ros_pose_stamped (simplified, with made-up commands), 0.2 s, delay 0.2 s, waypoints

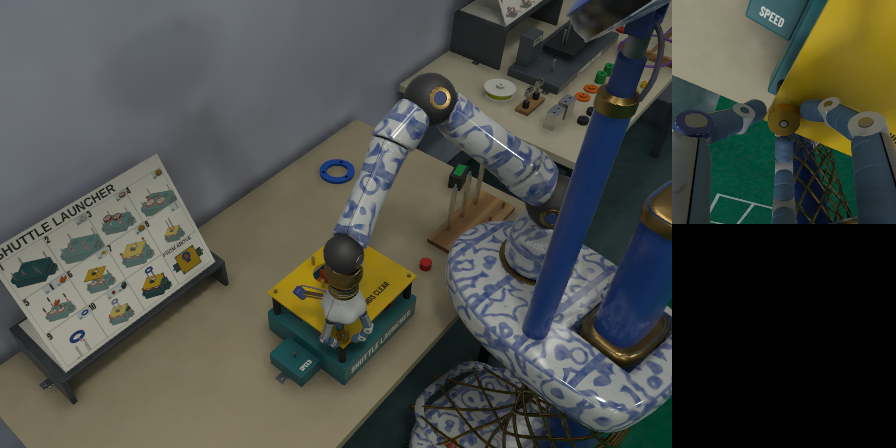R 207 422 902, 0 -1 -100, 14 -99 1, 35, tips 0 -26 146, 22 12 147, -22 13 147. Base. Camera -418 936 2022, 56 -44 -70, -62 -78 0
pose: {position: {x: 0.2071, y: 0.4216, z: 0.9019}, orientation: {x: 0.997, y: 0.073, z: 0.000, w: 0.004}}
gripper: {position: 0.0349}
thumb: {thumb_x: 0.0000, thumb_y: -0.0261, thumb_z: 0.1463}
index: {index_x: 0.0219, index_y: 0.0125, index_z: 0.1466}
middle: {middle_x: -0.0216, middle_y: 0.0126, middle_z: 0.1470}
base: {forward: 0.0000, left: 0.0000, turn_left: 0.000}

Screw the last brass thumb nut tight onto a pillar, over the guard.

pose: {position: {x: 0.2070, y: 0.4219, z: 0.9014}, orientation: {x: 1.000, y: 0.013, z: 0.000, w: 0.005}}
gripper: {position: 0.0101}
thumb: {thumb_x: 0.0000, thumb_y: -0.0193, thumb_z: 0.1468}
index: {index_x: 0.0143, index_y: 0.0088, index_z: 0.1467}
middle: {middle_x: -0.0135, middle_y: 0.0078, middle_z: 0.1470}
